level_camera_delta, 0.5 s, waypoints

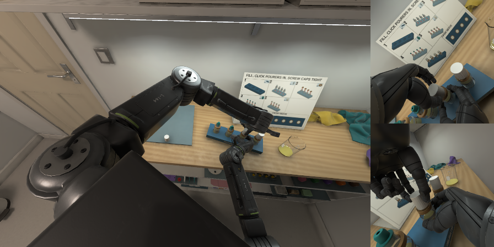R 310 569 349, 14 45 88, 99 0 -16, 29, tips 12 17 104, 20 59 105, 5 59 105, -8 36 47, -18 35 43. L 310 517 356, 0 100 0, -39 -1 -92, 32, tips 13 -17 104, 20 -62 105, 6 -62 106, -8 -34 56, -17 -33 50. Base. Head 36 52. Camera 1476, 0 79 61, 100 0 0

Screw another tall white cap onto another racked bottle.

R500500500500500500485t502530490i498484495m499486495r500499500l501499501 L500501500500505500489t500498500i500508500m500511500l500500500 B500500500
